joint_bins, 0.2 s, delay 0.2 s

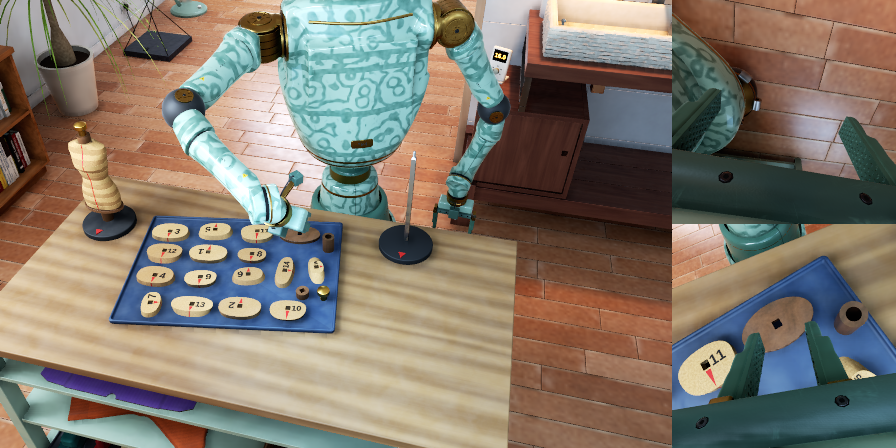R joints 89 43 -103 80 -88 105 -150, 427 -217 919, -54 36 -76, 55 84 1, 39. L joints 7 37 -103 53 -18 -21 100, 12 358 462, 0 0 -100, 47 88 0, 110. Torso joints 339. Base. Camera 1532 -327 1862, -75 14 -65, 18 98 0

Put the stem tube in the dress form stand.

128 128 128 128 128 128 128 91 128 128 128 128 128 128 128 255 128 129 134 133
